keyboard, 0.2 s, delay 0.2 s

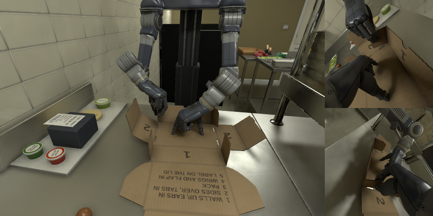R -20 339 607, 2 99 -14, 94 -7 -33, 0, tips 13 41 124, 23 51 124, 7 56 126, -10 42 56, -22 42 51. L 95 390 539, -1 100 -2, 100 1 -2, 68, tips 14 11 123, 14 -101 125, 6 -44 75, -10 -40 66, -22 -39 59. Base. Camera 404, 0 46 89, 100 0 0

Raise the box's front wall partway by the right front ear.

R> f1 s1 thumb -1 -4 2 index 1 1 1 middle 0 2 1 L> x15 index 1 1 1
